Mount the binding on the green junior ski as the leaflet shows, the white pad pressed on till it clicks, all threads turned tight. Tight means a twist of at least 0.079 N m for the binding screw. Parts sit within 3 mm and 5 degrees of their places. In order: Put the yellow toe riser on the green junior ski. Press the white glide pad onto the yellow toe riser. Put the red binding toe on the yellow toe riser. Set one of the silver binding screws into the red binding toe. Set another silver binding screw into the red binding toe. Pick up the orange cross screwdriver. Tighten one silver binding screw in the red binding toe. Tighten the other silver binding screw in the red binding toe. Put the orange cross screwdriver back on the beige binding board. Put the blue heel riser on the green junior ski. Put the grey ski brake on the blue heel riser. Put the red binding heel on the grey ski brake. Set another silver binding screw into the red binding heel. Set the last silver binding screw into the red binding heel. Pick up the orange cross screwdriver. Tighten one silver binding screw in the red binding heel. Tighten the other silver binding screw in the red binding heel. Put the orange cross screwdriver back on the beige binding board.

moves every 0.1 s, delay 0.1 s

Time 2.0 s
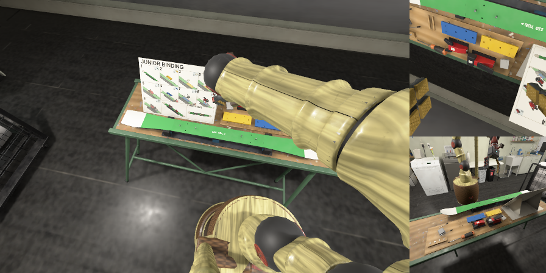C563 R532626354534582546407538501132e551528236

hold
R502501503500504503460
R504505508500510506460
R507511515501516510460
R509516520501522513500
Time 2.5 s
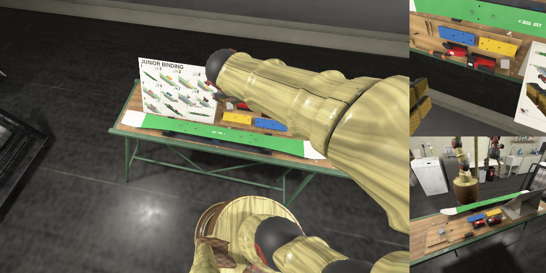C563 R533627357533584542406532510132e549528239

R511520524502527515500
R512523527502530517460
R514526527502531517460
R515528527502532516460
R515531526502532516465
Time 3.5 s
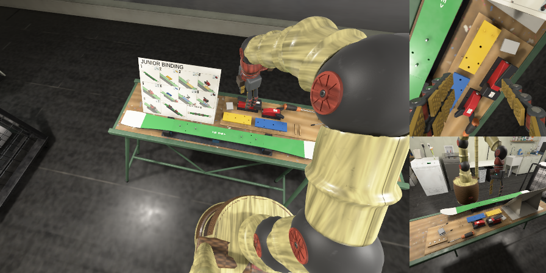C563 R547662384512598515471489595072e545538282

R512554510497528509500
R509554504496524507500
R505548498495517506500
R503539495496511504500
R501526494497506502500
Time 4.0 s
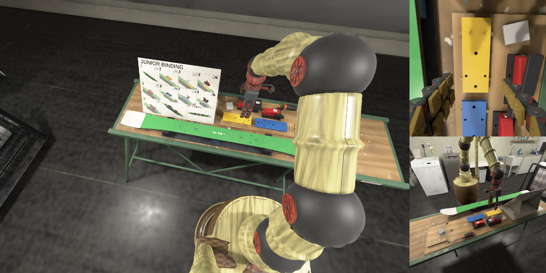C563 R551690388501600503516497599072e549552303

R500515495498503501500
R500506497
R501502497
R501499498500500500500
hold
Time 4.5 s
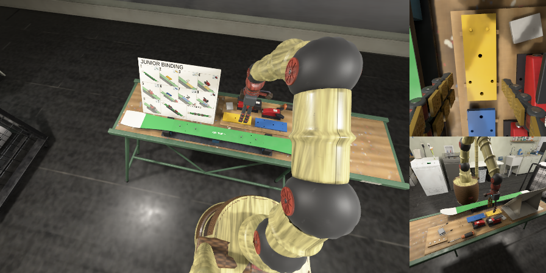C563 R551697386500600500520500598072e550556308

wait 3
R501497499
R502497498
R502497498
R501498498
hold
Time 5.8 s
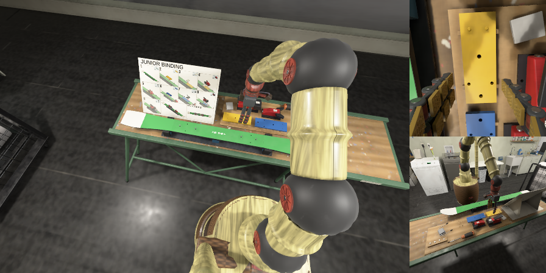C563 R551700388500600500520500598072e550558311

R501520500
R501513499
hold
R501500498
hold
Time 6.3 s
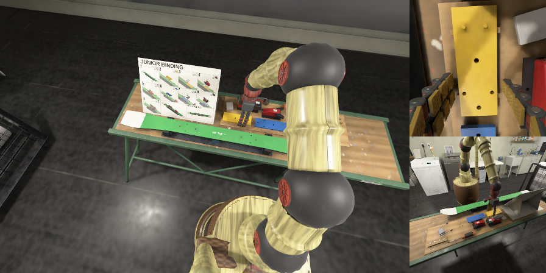C563 R552709388500600501520499598072e550563315

R500499499500500500460
R501498500500500500460
R501498499500500500460
hold
R500498498500500500460
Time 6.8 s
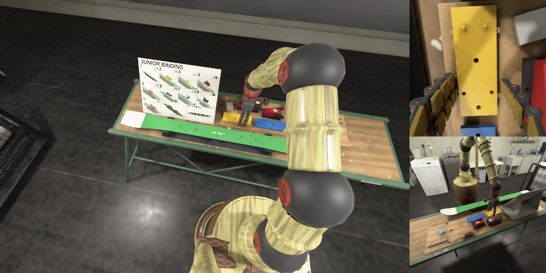C563 R552709388500600501520499598065e550563315

R500498499500500500460
R501498499500500500490
R501498499500500500490
R501498499500500500490
hold
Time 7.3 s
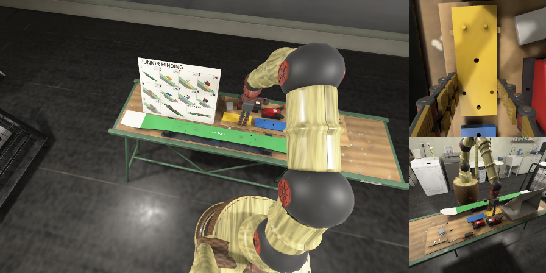C563 R552709388500600500520500598057e550563315

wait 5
R501491499
R501482498501500500500
R500470493502500500500
R500464485503500500500
R500462474504500500500
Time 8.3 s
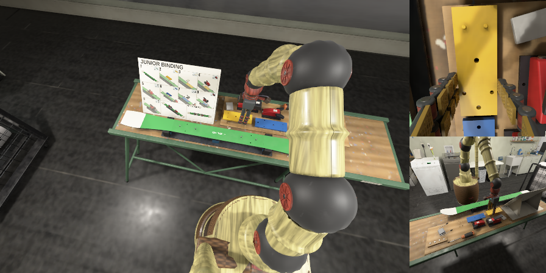C563 R552703386500600502520498598057e550559310

R499467462504500500500
R499476454501500500500
R499486450496500500500
R499497453494500500500
R499505460494500500500
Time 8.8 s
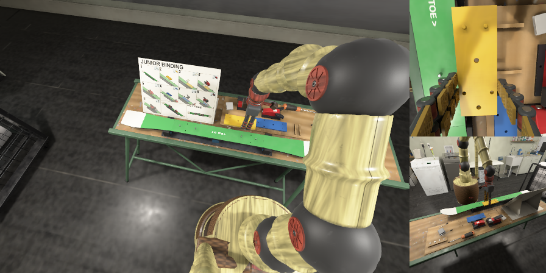C563 R551688368501600506520494598057e549544290

R499508472
R500507483
R501504491
R501501495499500500500
hold
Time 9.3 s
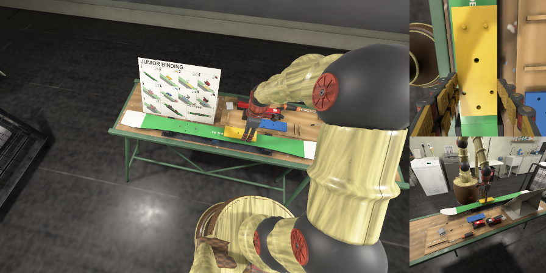C563 R550692354501600501520499598057e549543286

hold
hold
R508499498501500501500
R514501496
R514503496
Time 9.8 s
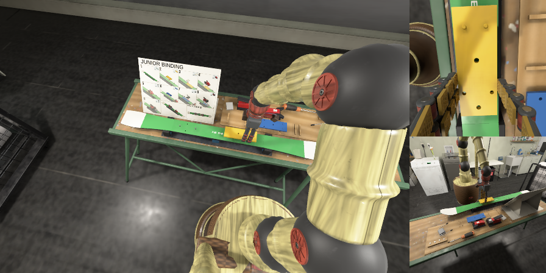C563 R550692354501600500520500598057e549543286

R508504497
R503504499500500500500
R501504499
R501505499
R501505498
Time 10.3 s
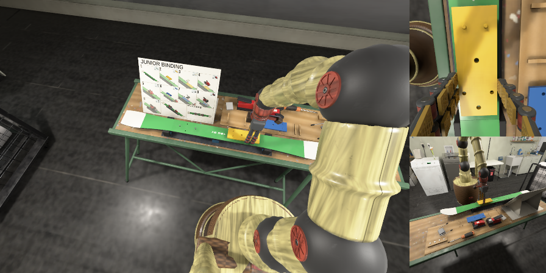C563 R555695353500600500520499598057e551544287

R501506498
R501507499
hold
hold
hold
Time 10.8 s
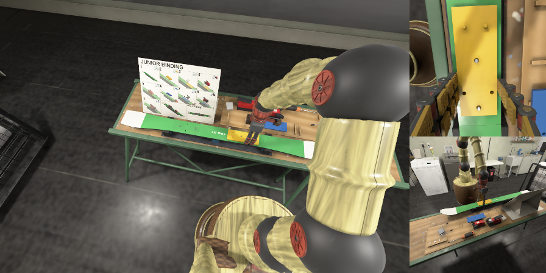C563 R555698353500600500520500598057e551546290

R500499499500500501515
hold
R501499499
hold
hold
hold
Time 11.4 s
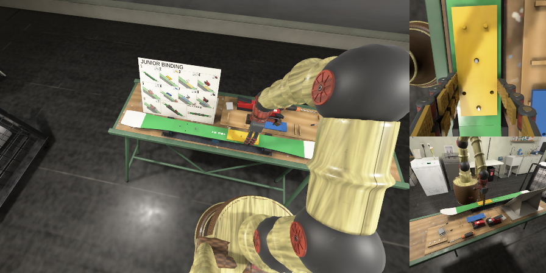C563 R555698353500600500520500598059e551546290

hold
hold
R501490499
R500481500501500500500
R498472508504498499500
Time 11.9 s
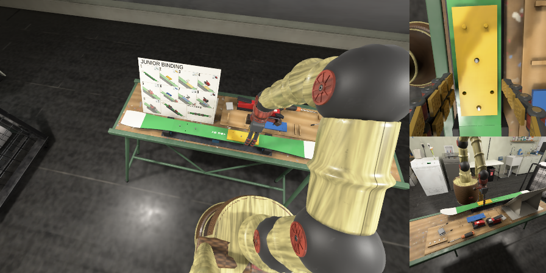C563 R555698353499600500520500598072e551545289

R495469518507497499488
R491471533513496500500
R488478543518496500500
R487486548520496499500
R486493550520496499500
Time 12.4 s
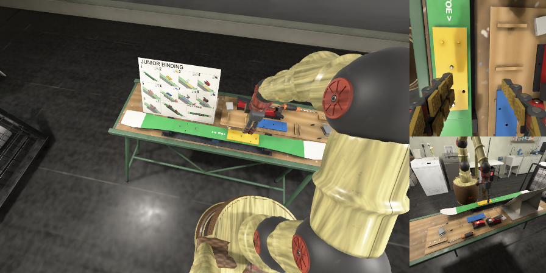C563 R551684367500598518515482597072e549540281

R485499551514495500500
R486504550507495500500
R487511549499495500500
R487517545492496500500
R487523541485496499500
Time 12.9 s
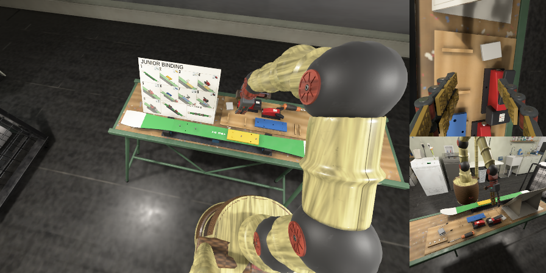C563 R543684394499594535507465593060e547547294

R489527535480496499500
R491531527481496499500
R494531520486496499500
R497525511492497500500
R499515505497498500500
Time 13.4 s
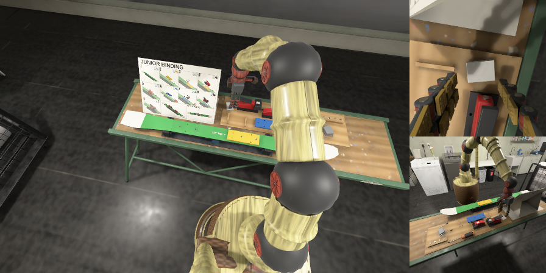C563 R538700410500600503499497600060e543569322

R501507500
hold
hold
hold
hold
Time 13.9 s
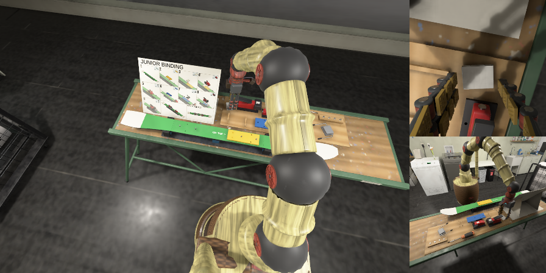C563 R537705412500600500497500600060e543574326

hold
R500504499
R500510499
R500512498
R501509499
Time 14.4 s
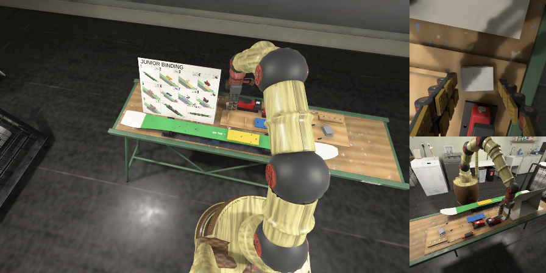C563 R537708412500600501497499600060e543575327

R501505498
hold
hold
R501498499500500501460
R501498499500500501460
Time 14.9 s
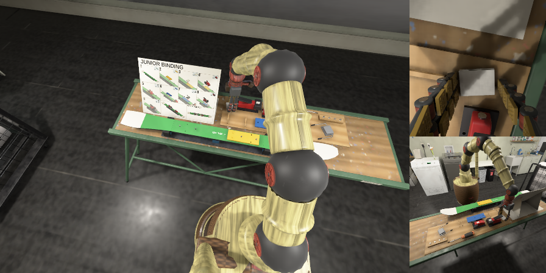C563 R537711412500600501497499600060e543577328

R501498499500500500460
hold
hold
R501498498500500500460
R501498498500500500490
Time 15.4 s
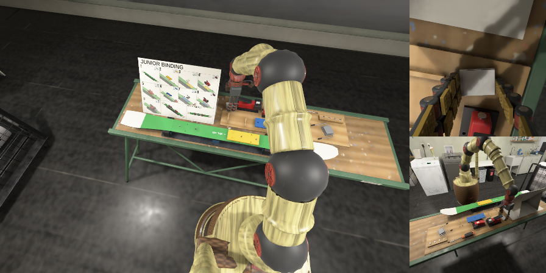C563 R537711412500600500497500600052e543577328

R501498499500500500490
R501498499500500500490
hold
hold
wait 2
R500490499
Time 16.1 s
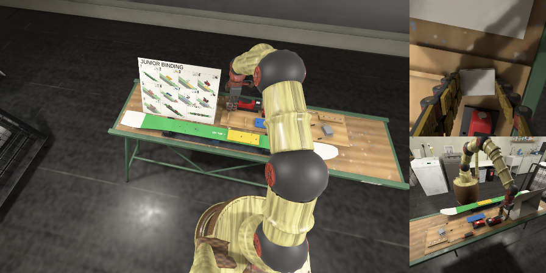C563 R537711412500600500497500600051e543577328

R500481498501500500500
R501470496504502501500
R502464491507503501500
R502457485512504501500
R502456477516504501500
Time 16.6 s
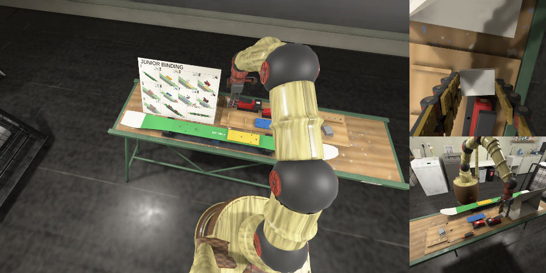C563 R537698410499600508500492600051e544568321

R503459468517504502500
R504465461515504502500
R505473455508504502500
R505481451501504501500
R505490449494505501500
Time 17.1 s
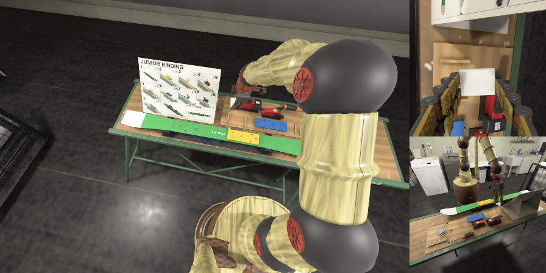C563 R539681394498594533508467594051e545546293

R505497446489505501500
R505505446483504500500
R505512447480504500500
R504520456482504500500
R503525466486504500500e500507520
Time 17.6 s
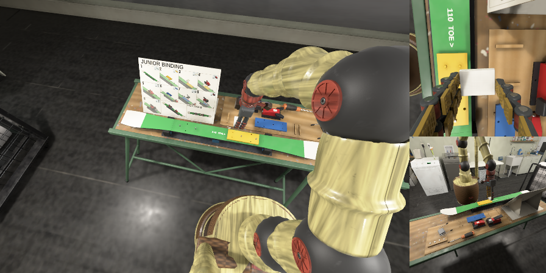C563 R541681367499599514516487598051e546540282

R502522478491503499500e499507519
R502515488
R501507494
R501502497
hold
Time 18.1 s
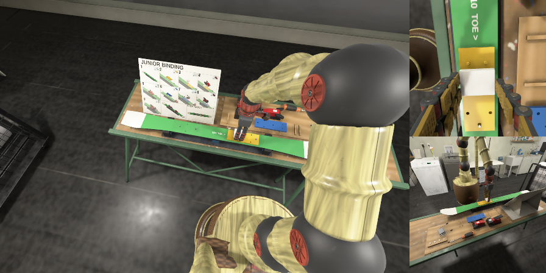C563 R542692356500600500520500598051e546544287

hold
hold
hold
R494499500
R488501501
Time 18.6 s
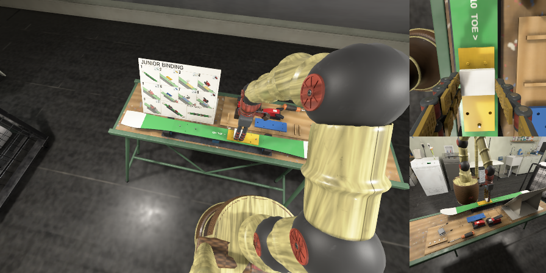C563 R541692356500600500520500598051e546544287

R486503502500501500500
R488504502
R494503501501500501500
R499503499
R501502498
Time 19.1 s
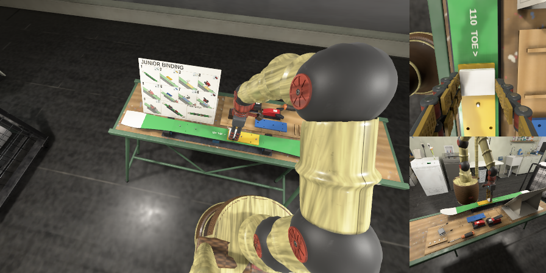C563 R536695357500600501521500598051e543545289

R501503498
R501504499
R500504499
hold
R501502499
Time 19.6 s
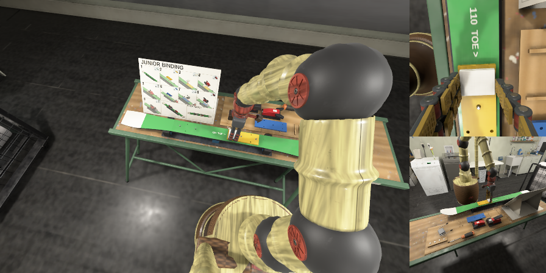C563 R535696358499600501521499598051e543546291

hold
hold
R501505499
R501507498
R501509498
R501511499
